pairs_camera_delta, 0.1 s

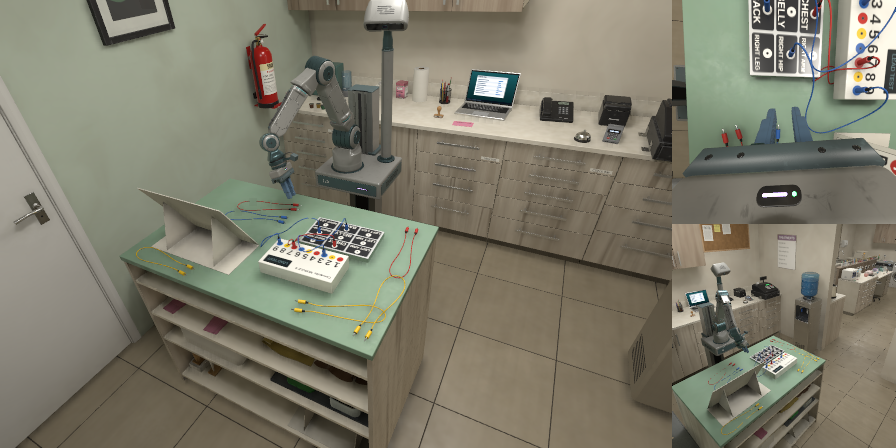R -185 -122 1615, 34 88 34, -35 45 -82, 22. Base. Camera 996, -6 -81 -58

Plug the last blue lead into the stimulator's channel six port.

position x=-45 y=+21 z=+41 rotation rx=-2.2 ry=+8.8 rz=-8.6 | base forward=+0 left=+0 turn_left=+0.0
